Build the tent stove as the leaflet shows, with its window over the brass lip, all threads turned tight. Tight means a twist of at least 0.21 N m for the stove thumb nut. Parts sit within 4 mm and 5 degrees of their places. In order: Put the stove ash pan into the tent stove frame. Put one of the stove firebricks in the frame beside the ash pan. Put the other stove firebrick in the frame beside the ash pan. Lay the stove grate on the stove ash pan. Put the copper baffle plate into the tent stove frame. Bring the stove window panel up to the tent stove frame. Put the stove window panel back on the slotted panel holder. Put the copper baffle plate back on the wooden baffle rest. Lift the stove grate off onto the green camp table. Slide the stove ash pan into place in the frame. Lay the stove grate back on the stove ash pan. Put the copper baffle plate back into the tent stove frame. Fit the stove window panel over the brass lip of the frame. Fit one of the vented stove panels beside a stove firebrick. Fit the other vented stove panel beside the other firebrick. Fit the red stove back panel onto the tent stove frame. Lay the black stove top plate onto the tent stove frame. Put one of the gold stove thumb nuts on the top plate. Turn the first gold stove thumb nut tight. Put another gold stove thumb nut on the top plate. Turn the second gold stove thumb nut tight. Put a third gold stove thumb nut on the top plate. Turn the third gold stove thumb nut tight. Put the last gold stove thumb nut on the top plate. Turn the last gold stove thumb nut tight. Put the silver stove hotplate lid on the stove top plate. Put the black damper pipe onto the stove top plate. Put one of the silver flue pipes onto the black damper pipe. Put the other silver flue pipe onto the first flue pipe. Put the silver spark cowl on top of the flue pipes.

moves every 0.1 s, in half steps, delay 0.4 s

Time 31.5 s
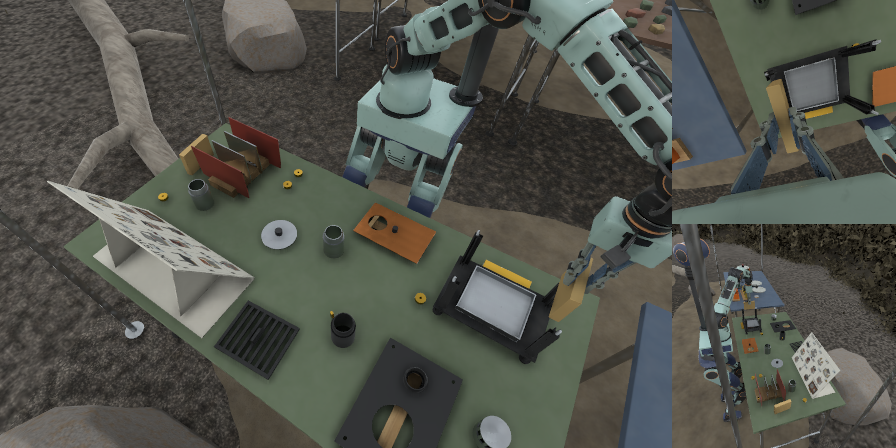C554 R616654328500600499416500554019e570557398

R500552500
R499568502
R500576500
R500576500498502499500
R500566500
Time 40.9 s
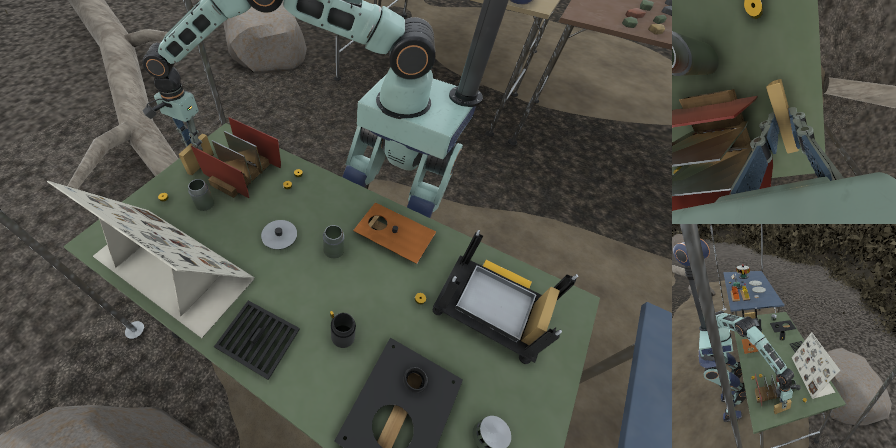C554 R387697473500600500411500545019e463583472

R500410500
R500410500
R501410498
R515418488
R540432467
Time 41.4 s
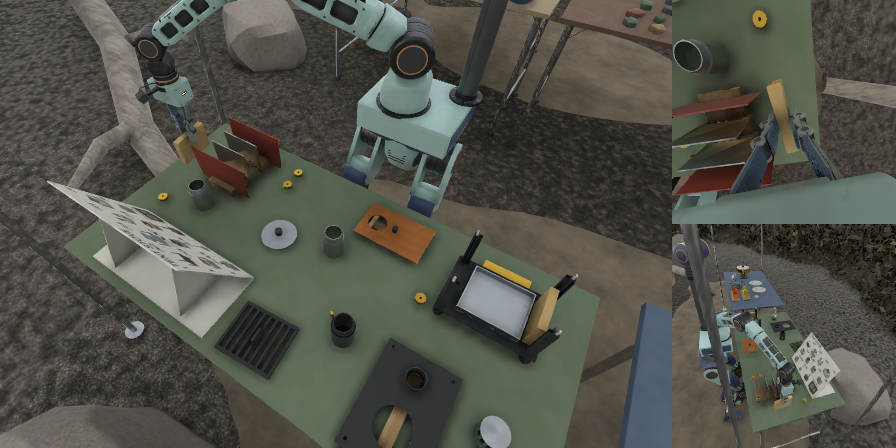C554 R387682473499600500411500545019e467575472

R564452446
R585470427
R597482418
R601486415501502498500
R603486416
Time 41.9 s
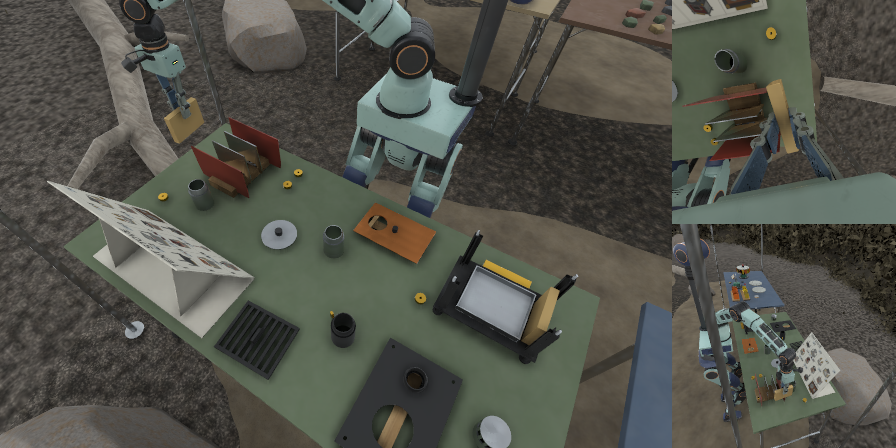C554 R391660470499600499411500545019e475562470

R602486418
R603486419499502497500
R604486421
R603488423
R605488424501502498500
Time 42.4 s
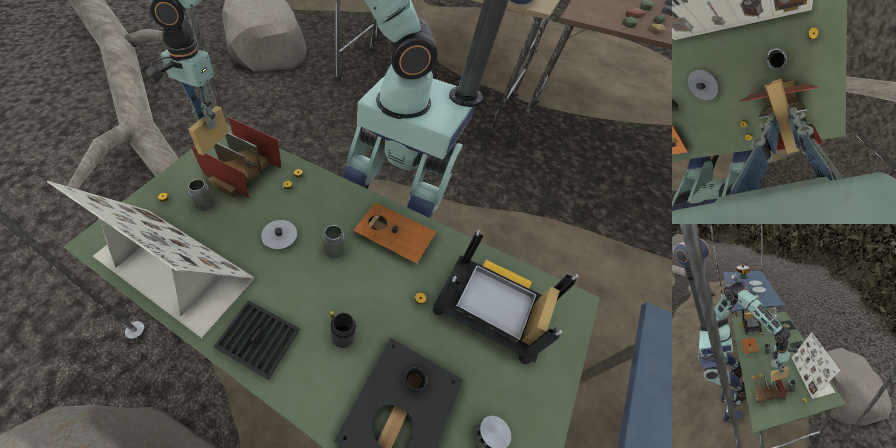C554 R416655448498600500411499546019e493543461

R606490427
R606490427499502497500
R605490428499502497500
R607490425
R609490426501502498500
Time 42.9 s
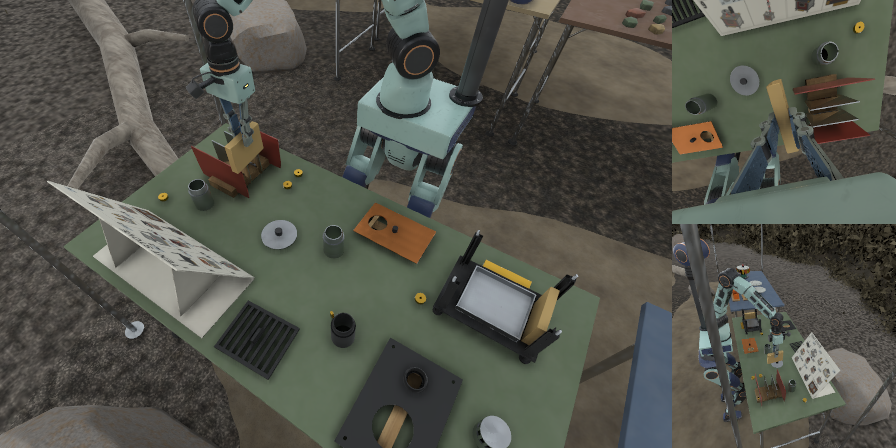C554 R444651427498600500412499548019e513532455

R609488430
R609490433499502497500
R613490435
R613490435499502497500
R613488435
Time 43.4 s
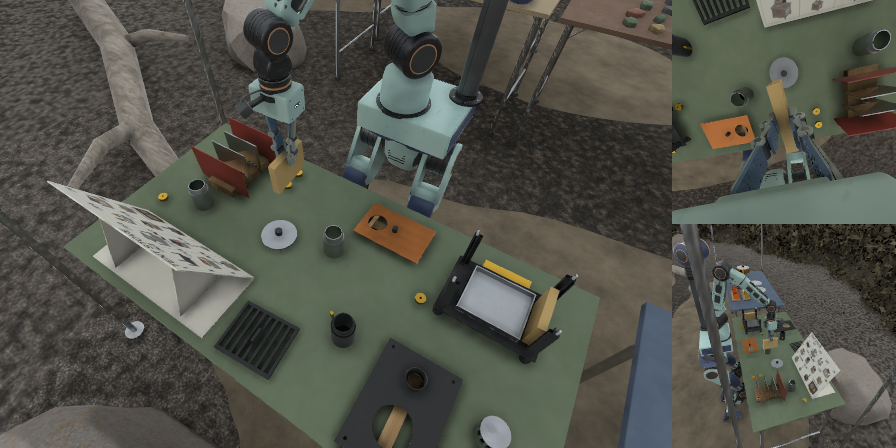C554 R474649407499600500413499549019e529527453

R611490434501502498500
R613490435
R613492435498502499500
R613492439498502499500
R615492440e488506467
